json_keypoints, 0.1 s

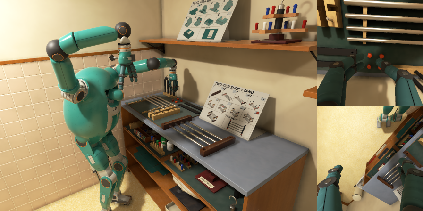R 400 -308 1253, 0 0 -100, -1 100 0, 126, tips 0 -75 146, 12 74 147, -12 74 147. L 437 501 980, 0 -1 -100, -75 66 -1, 25, tips 0 22 145, 12 -21 147, -12 -20 147. Base. Camera 811 -1159 1485, -28 89 -36, 96 28 -4
{"right": {"points": [399.5, -307.7, 1372.6, 400.8, -381.1, 1252.9, 399.3, -235.0, 1252.4], "thumb": [0.0, -74.9, 145.6], "index": [11.5, 73.6, 146.7], "middle": [-11.5, 73.6, 146.7]}, "left": {"points": [437.0, 502.6, 1100.2, 420.3, 516.4, 980.0, 454.2, 486.4, 980.4], "thumb": [0.0, 21.8, 145.2], "index": [11.5, -20.7, 146.6], "middle": [-11.5, -20.3, 146.8]}, "base": [0.0, 0.0, 0.000]}

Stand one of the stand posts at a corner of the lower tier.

{"right": {"points": [399.6, -307.9, 1372.6, 400.9, -381.4, 1252.9, 399.4, -235.3, 1252.4]}, "left": {"points": [434.1, 513.0, 1105.2, 417.1, 526.9, 985.0, 451.3, 496.6, 985.4], "thumb": [0.0, 21.8, 145.0], "index": [11.5, -21.0, 146.9], "middle": [-11.5, -20.9, 147.0]}, "base": [0.1, -0.1, 0.000]}
